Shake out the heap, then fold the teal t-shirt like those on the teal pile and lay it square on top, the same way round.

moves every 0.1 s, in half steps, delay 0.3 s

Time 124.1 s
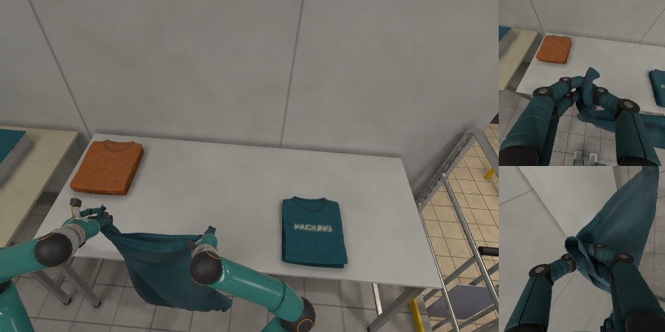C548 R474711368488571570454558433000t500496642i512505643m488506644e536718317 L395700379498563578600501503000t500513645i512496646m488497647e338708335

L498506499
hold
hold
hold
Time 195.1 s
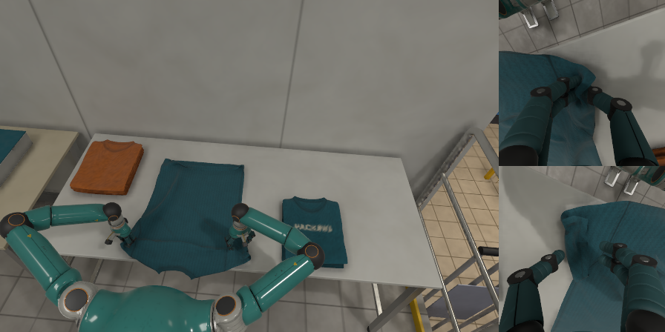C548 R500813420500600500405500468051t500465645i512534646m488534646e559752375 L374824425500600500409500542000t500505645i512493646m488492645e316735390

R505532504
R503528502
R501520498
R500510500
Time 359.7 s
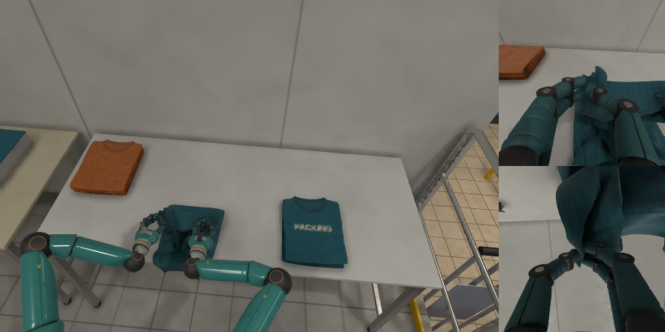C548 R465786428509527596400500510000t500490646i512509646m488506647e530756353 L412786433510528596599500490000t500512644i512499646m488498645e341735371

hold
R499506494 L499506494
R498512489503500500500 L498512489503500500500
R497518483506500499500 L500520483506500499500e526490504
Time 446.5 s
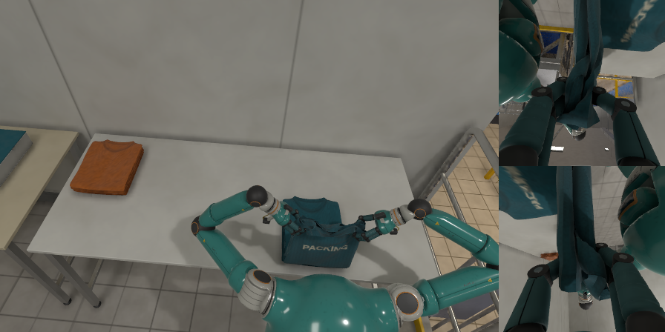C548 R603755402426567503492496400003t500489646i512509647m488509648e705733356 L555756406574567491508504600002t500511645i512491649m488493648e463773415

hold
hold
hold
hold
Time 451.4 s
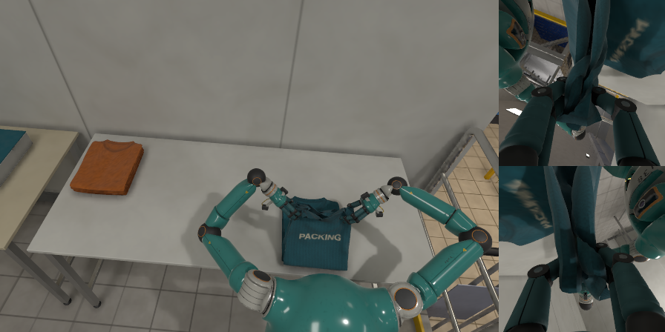C548 R604772429424562480495464407003t500489646i512509647m488509648e696735383 L556772431573562473504535593002t500511645i512491649m488493648e468787416

R498500472 L497500473 B514500500
R498498472 L497500470e495508494 B514500500
R497498473 L497500473 B514500500
R498500476 L498500476498502499500 B513500500
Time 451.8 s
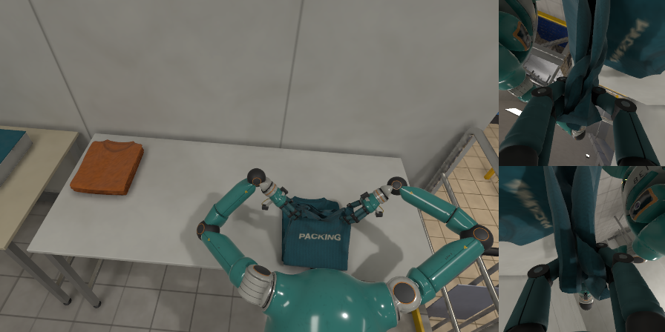C548 R604772429424562480495464407003t500489646i512509647m488509648e698735385 L556772431573563473504535593002t500511645i512491649m488493648e466787420

R498500479 L498498479 B511500500
R499500482 L499500482 B509500500
R501498486 L498500486 B507500500
R500500493 L499500492
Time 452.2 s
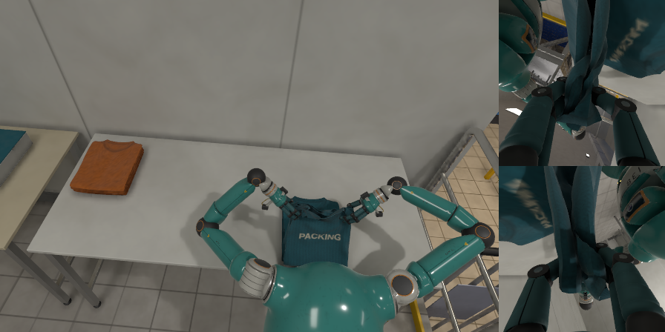C548 R604772429424563480495465407003t500489646i512509647m488509648e700735387 L556772432573562473505536593001t500511645i512491649m488493648e466788424

R500500497
hold
hold
hold
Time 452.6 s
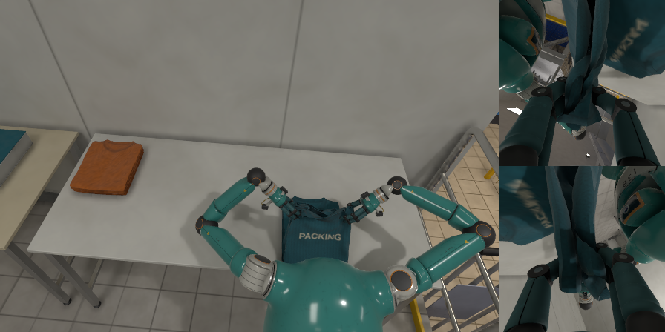C548 R605772430424563480495464407003t500489646i512509647m488509648e701735388 L556772432573562472505536593001t500511645i512491649m488493648e465789426

hold
hold
hold
hold
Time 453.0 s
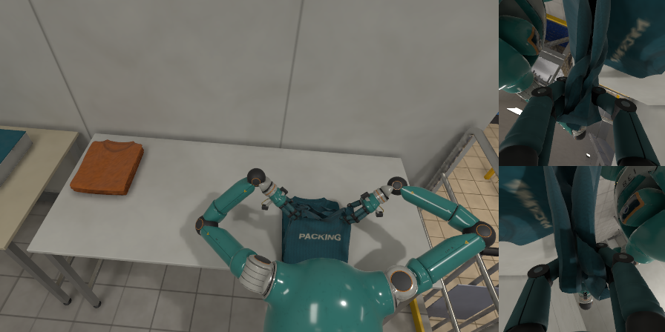C548 R604772429425563480495464407003t500489646i512509647m488509648e701735388 L556772431573562472505536593001t500511645i512491649m488493648e465789426

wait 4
R501504506498500499500 L499504504497500500500
R502508511496500499500 L500508510496500502500
R503512517491500499500 L500512517493500503500
R501514518491500496500 L501514523492500504500
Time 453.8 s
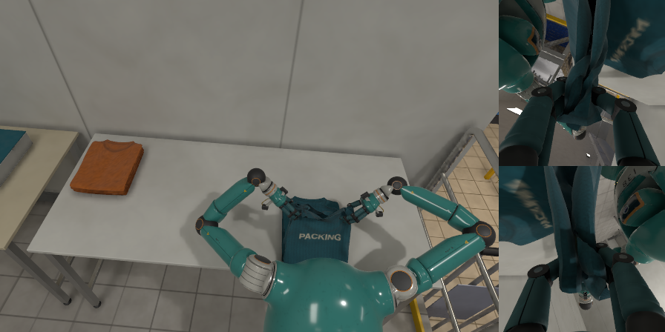C548 R604772429425563480495464407003t500489646i512509647m488509648e701735388 L556772431573562472505536593001t500511645i512491649m488493648e465789426

R502516521492502497500 L501516523492498504500
R502516521491502499500 L500516520492498504500
R502516521490500497500 L500516520492500504500
R502516521491500496500 L501516523492500504500
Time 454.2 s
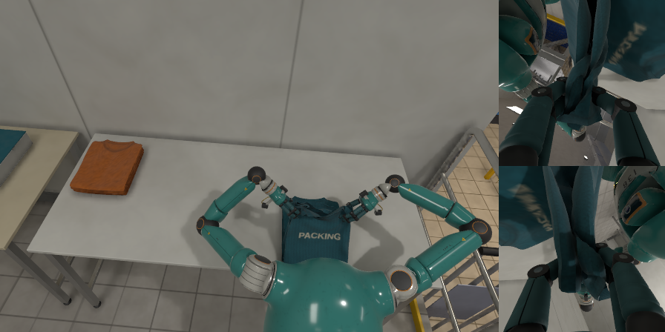C548 R605775433426563477494459409003t500489646i512509647m488509648e699736393 L556775435572562469504541591001t500511645i512491649m488493648e466789426

R502516521492502497500 L501516523490498503500
R502516521492502497500 L502516521490498503500
R502516521492500497500 L500516520492500504500
R502516521490500497500 L499516522492500504500
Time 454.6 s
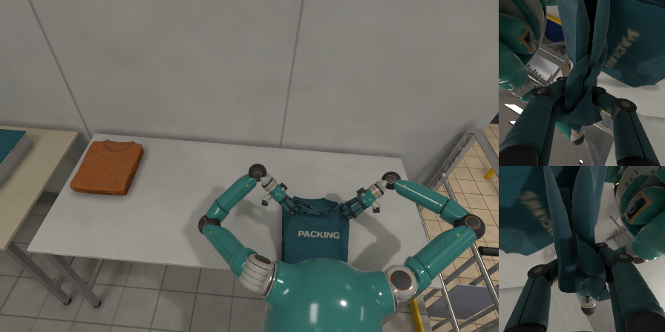C548 R605779437427562473493453412003t500489646i512509647m488509648e697737398 L556779440570562465502547588001t500511645i512491649m488493648e468790427

R503516520490502497500 L499518522492498504500
R502518521492502497500 L502518521492498504500
R502518521492500497500 L501516518492500504500
R501518518491500496500 L500518520492500504500
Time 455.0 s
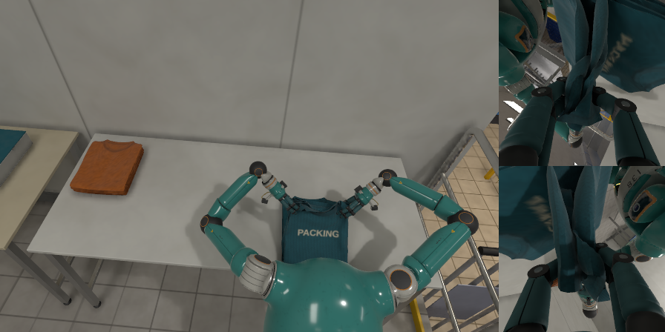C548 R606782441428562469492448415003t500489646i512509647m488509648e694738401 L556782444569562462501552586001t500511645i512491649m488493648e470791428

R501518518491500496500 L500518520492500504500
R503516520492500497500 L500516520492498504500
R502516521491502496500 L500516520491498506500
R500518520489504495500 L501518518490498507500
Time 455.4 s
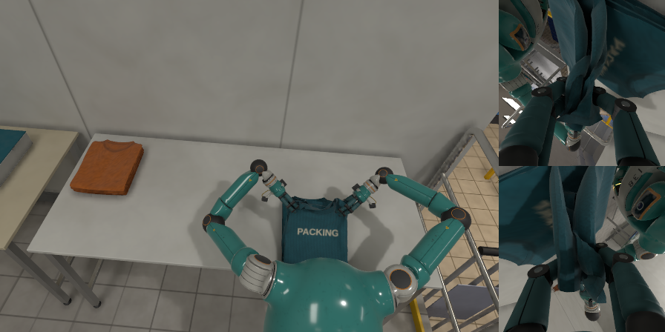C548 R606786446429561465490442419003t500489646i512509647m488509648e691741407 L556786449567561458499557582001t500510645i512490649m488493648e473791430

R500518520489504495500e480502520 L501520518490498507500
R501518518489502495500 L500518520491496506500
R501518518490502493500 L500518520491496506500
R501520518490504493500 L501518518490496507500
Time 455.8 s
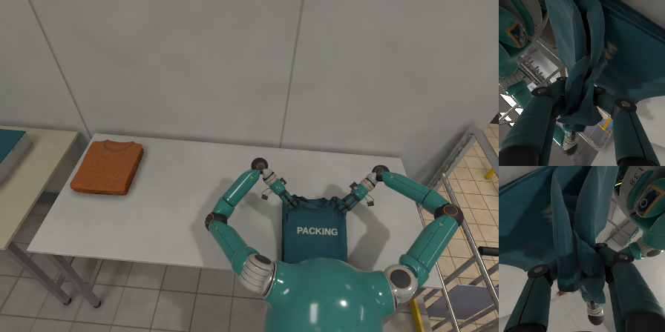C548 R606790451430561462487437424003t500489646i512509647m488509648e687742412 L557790453565561455495563577001t500510645i512490649m488493648e475791432

R501520518489504495500 L501520518490498507500
R501518518489504495500 L501520518490498507500
R500518517490502493500 L501520518490496507500
R500518517490502493500 L501520518490496507500
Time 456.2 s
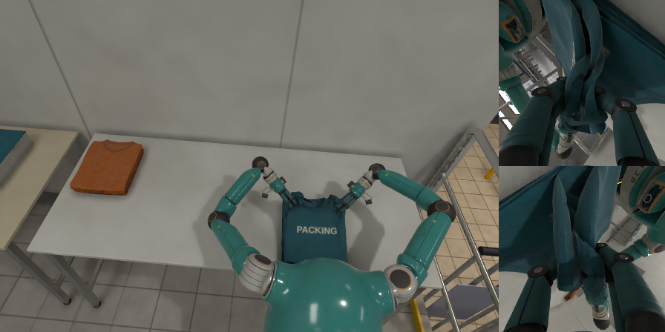C548 R607794454432561459483432428003t500489646i512509647m488509648e684744415 L557794457564560452491568573001t500510645i512490649m488493648e477791433

R500520517487504493500 L500520517490496507500e509486509
R501520518489504495500 L500518517491498509500e506482509
R501516516492502494500 L501514516493498507500
R500512510494502495500 L502514511494498505500
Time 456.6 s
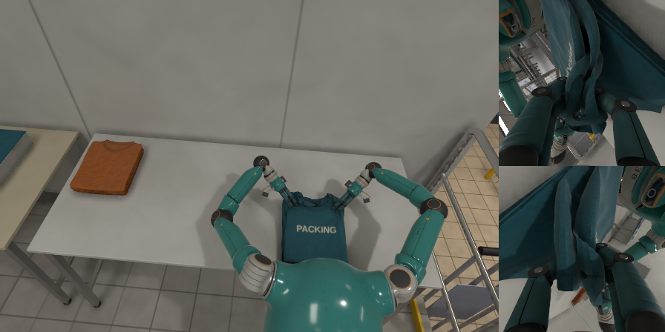C548 R607798458434560455478428434003t500489646i512509647m488509648e679746420 L557798461562560449485573567001t500510645i512490649m488493648e481791435

R498504506
hold
hold
hold
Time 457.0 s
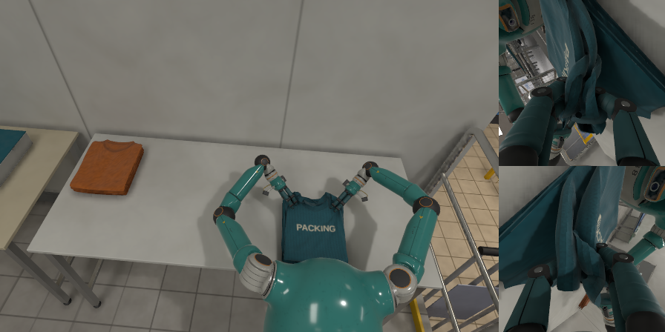C548 R607802461435559453474424440003t500489646i512509647m488509648e675749423 L557802464559559446481576562001t500510645i512490649m488493648e483789437

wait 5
R502502501498500499500 L500502503497498500500
R502506504497502498500 L499506504496498502500
R503510507494502495500 L501510506495498504500
R501510508494504495500 L501510508494496505500
